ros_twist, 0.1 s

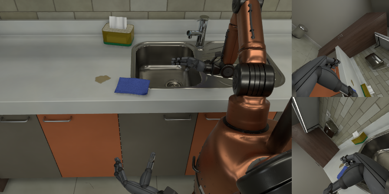R 227 -443 1057, 88 48 7, 48 -88 -5, 81, tips 13 -10 103, 18 89 104, 3 90 105, -11 90 102. L 423 87 1113, 3 -98 17, -96 1 26, 81, tips 13 10 103, 18 -89 104, 3 -89 105, -11 -90 102. Camera 409 463 1665, -3 -75 -66, -100 3 1

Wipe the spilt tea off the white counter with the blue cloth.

right_twist: {linear: {x: 0.000, y: 0.000, z: 0.000}, angular: {x: 0.00, y: 0.00, z: 0.00}}
right_gripper: {position: 0.078}
right_thumb: {thumb_x: 0.000, thumb_y: 0.000, thumb_z: 0.000}
right_index: {index_x: -0.010, index_y: 0.000, index_z: 0.000}
right_middle: {middle_x: 0.000, middle_y: -0.200, middle_z: -0.030}
right_ring: {ring_x: 0.000, ring_y: -0.140, ring_z: 0.010}
left_twist: {linear: {x: 0.000, y: 0.000, z: 0.000}, angular: {x: 0.00, y: 0.00, z: 0.00}}
left_gripper: {position: 0.081}
left_thumb: {thumb_x: 0.000, thumb_y: 0.000, thumb_z: 0.000}
left_index: {index_x: 0.000, index_y: 0.000, index_z: 0.000}
left_middle: {middle_x: 0.000, middle_y: 0.000, middle_z: 0.000}
left_ring: {ring_x: 0.000, ring_y: 0.000, ring_z: 0.000}
